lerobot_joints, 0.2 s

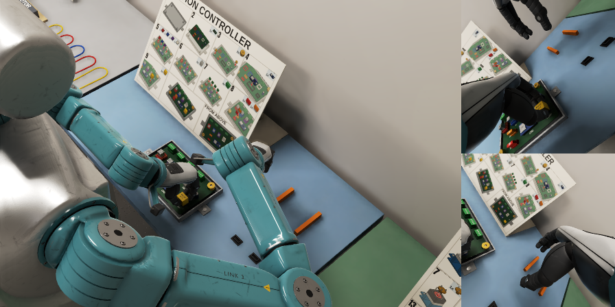R joints 57 39 -71 117 31 -74 54, 462 -103 926, 0 0 -100, 94 34 0, 71, tips 15 4 124, 21 90 126, 4 89 125. L joints 42 16 -86 114 0 -98 84, 353 7 838, 2 3 -100, -100 2 -2, 14, tips 15 -31 124, 21 -60 125, 4 -60 126. Torso joints 350. Base. Camera -57 -611 1917, 42 47 -78, 76 -66 1
{"right_j1.pos": 56.8, "right_j2.pos": 38.8, "right_j3.pos": -70.6, "right_j4.pos": 117.4, "right_j5.pos": 31.3, "right_j6.pos": -74.3, "right_j7.pos": 54.1, "right_grip.pos": 74, "right_thumb_x.pos": 15.1, "right_thumb_y.pos": 3.9, "right_thumb_z.pos": 124.4, "right_index_x.pos": 21.0, "right_index_y.pos": 89.6, "right_index_z.pos": 125.6, "right_middle_x.pos": 4.4, "right_middle_y.pos": 89.5, "right_middle_z.pos": 125.3, "left_j1.pos": 42.5, "left_j2.pos": 16.4, "left_j3.pos": -85.9, "left_j4.pos": 113.9, "left_j5.pos": 0.0, "left_j6.pos": -98.0, "left_j7.pos": 84.4, "left_grip.pos": 14, "left_thumb_x.pos": 15.1, "left_thumb_y.pos": -31.4, "left_thumb_z.pos": 124.2, "left_index_x.pos": 20.9, "left_index_y.pos": -60.0, "left_index_z.pos": 125.5, "left_middle_x.pos": 4.4, "left_middle_y.pos": -60.3, "left_middle_z.pos": 125.6, "t1.pos": 349.9, "forward.pos": 0.0, "left.pos": 0.0, "turn_left.pos": 0.0}

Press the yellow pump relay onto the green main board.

{"right_j1.pos": 56.7, "right_j2.pos": 38.8, "right_j3.pos": -70.7, "right_j4.pos": 117.4, "right_j5.pos": 31.3, "right_j6.pos": -74.3, "right_j7.pos": 54.1, "right_grip.pos": 74, "right_thumb_x.pos": 15.2, "right_thumb_y.pos": 3.5, "right_thumb_z.pos": 124.2, "right_index_x.pos": 21.0, "right_index_y.pos": 89.8, "right_index_z.pos": 125.6, "right_middle_x.pos": 4.4, "right_middle_y.pos": 89.7, "right_middle_z.pos": 125.3, "left_j1.pos": 43.7, "left_j2.pos": 16.1, "left_j3.pos": -84.7, "left_j4.pos": 116.8, "left_j5.pos": 1.6, "left_j6.pos": -101.3, "left_j7.pos": 83.6, "left_grip.pos": 16, "left_thumb_x.pos": 15.1, "left_thumb_y.pos": -30.6, "left_thumb_z.pos": 123.6, "left_index_x.pos": 20.8, "left_index_y.pos": -60.3, "left_index_z.pos": 125.2, "left_middle_x.pos": 4.4, "left_middle_y.pos": -61.9, "left_middle_z.pos": 125.0, "t1.pos": 349.9, "forward.pos": 0.0, "left.pos": 0.0, "turn_left.pos": 0.0}
